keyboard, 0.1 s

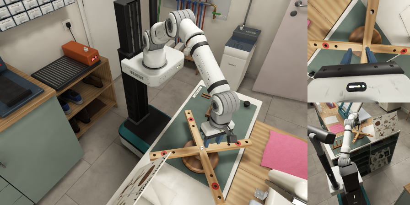R 220 686 451, 0 100 0, -95 0 -31, 42. Base. Camera 820, -1 71 70, 100 2 0

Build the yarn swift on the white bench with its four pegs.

> d16 r2 w14 q4
